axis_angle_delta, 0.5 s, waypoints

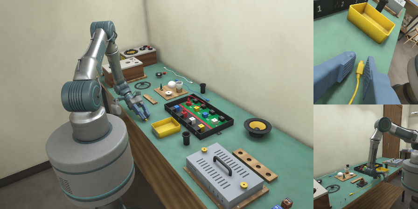R 397 61 21, -13 -84 -52, -98 4 18, 20. Base. Camera -368 -791 784, 62 60 -51, 65 -75 -10

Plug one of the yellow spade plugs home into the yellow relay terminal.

position: 0.0 0.0 -0.5; rotation: 0.48 0.87 -0.12 0.3; gripper: 0.1
base: 0.0 0.0 0.0
